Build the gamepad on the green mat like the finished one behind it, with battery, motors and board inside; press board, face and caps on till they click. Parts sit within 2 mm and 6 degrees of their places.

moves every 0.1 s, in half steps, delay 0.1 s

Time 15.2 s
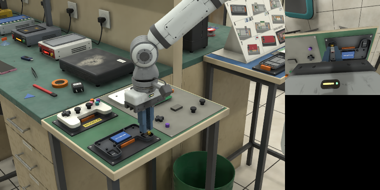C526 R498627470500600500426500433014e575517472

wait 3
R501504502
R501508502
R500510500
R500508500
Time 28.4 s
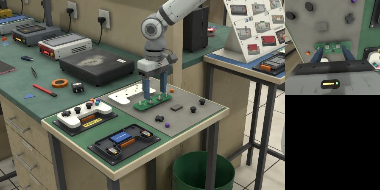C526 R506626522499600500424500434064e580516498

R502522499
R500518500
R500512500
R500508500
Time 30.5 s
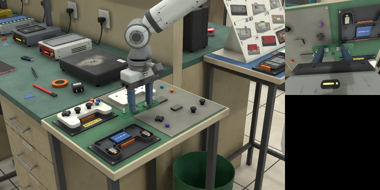C526 R492623488500600501425500434056e573520481

R450500380498498501500
R458506400
R468512428
R484516463500500500500
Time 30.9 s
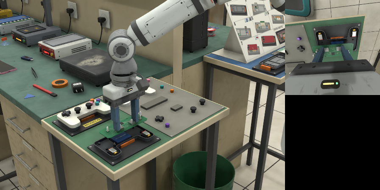C526 R483624467500600500426500433056e567527471

R493520485
R499514498
hold
R501500502
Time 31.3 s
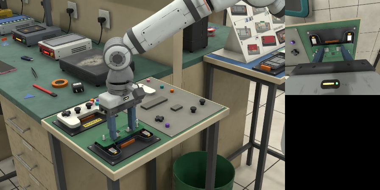C526 R482627465500600500426500433056e566529470

hold
R500500500
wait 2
R500502500
R500506500
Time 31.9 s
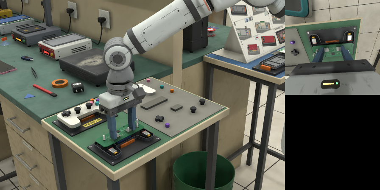C526 R482627465500600500426500433056e566529470

R500508500
R501506502
R501506502
R500504500
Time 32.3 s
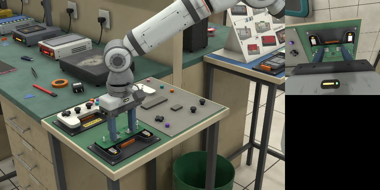C526 R482628466500600500426500433056e566530470

R500504500
hold
hold
R500502500500500500523
hold
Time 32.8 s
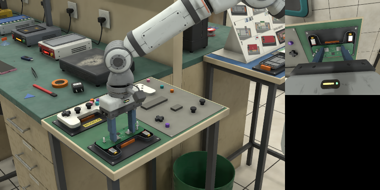C526 R482629465499600500426500433056e566530470

hold
hold
hold
hold
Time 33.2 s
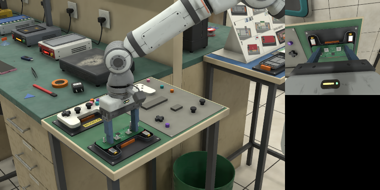C526 R482629465499600500426500433079e565530470

hold
R499502498
R499504498
R500506500
R502506499
hold
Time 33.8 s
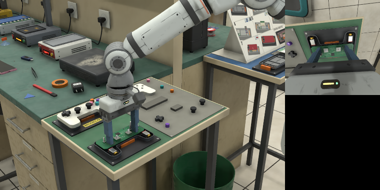C526 R482630465499600500426499433079e565530470

hold
R500502500
hold
R500506500
R500516500
R500522500
R500528500
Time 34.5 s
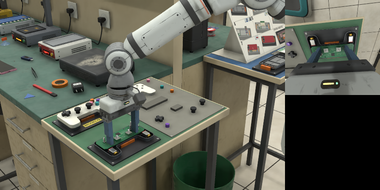C526 R482630465499600500426499433079e565530470

R500532500
hold
hold
R500512500
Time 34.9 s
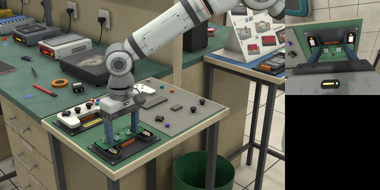C526 R482630465499600500426499433078e565531470

R501492502499498498500
R501464508499494498500
R501440523500486500491
R502450556499468503500
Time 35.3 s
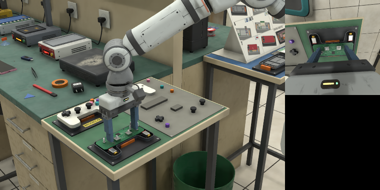C526 R482624467500600500429500430079e567528471

R501476590500448500500
R501496618500432500500
R503500630500424500500
R505500635500422500500
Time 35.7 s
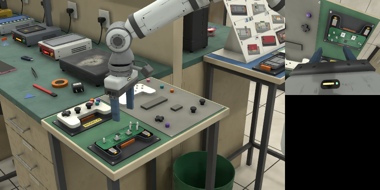C526 R482621490499600500467499406070e568526482

R502500634502420499500
R502500634502420499500
R502500634500420500500
R502504634500420500500
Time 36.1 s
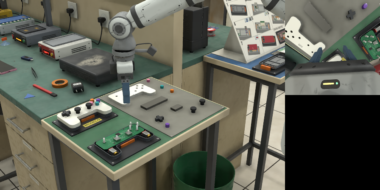C526 R483621518500600500523500403070e567531496

R502510628500424500500
R503524604502438499500
R502536575503454501500
R501536540501474502500
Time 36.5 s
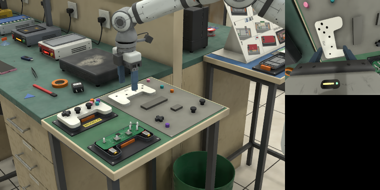C526 R483626540500600500563500423070e566540507

R501524515500490500500
R501512502
hold
hold
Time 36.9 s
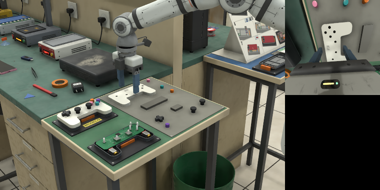C526 R483629542500600500567500426070e565542509

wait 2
R499506498
R499514498
R500516500
R500512500
